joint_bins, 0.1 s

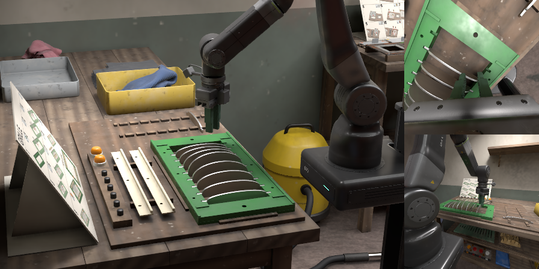R joints 12 28 103 0 49 37, 434 -148 955, 0 1 -100, -76 -65 -1, 23. Torso joints 469. Base. Camera 968 1551 1625, -26 -89 -36, -96 28 0

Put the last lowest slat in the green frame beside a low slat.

140 132 122 129 130 129 54 128 128 128 128
